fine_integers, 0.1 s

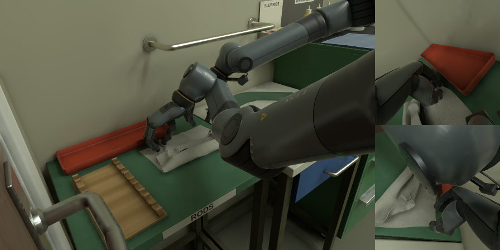R 650 -43 39, 9 -1 -100, 49 87 3, 34, tips 17 22 124, 26 72 125, 6 73 125, -15 72 121. L 673 103 15, 6 5 -100, -42 -90 -7, 8, tips 18 -39 120, 25 -61 123, 6 -66 123, -14 -65 121. Camera 125 480 425, 66 -58 -48, -69 -72 -7
64979,-4287,3878,7709,29545,120,3401,1672,2172,12357,2580,7185,12460,560,7262,12458,-1485,7226,12090,67258,10269,1480,-30058,6680,-780,850,1794,-3861,12003,2482,-6093,12255,560,-6629,12327,-1423,-6548,12114

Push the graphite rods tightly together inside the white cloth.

64968,-4359,3373,7749,29709,242,3423,1678,2113,12357,2597,7175,12463,560,7235,12462,-1502,7216,12094,67135,10128,1493,-30037,6675,-783,0,1994,-5665,11242,2382,-4986,11901,560,-5827,12130,-1424,-6156,12114
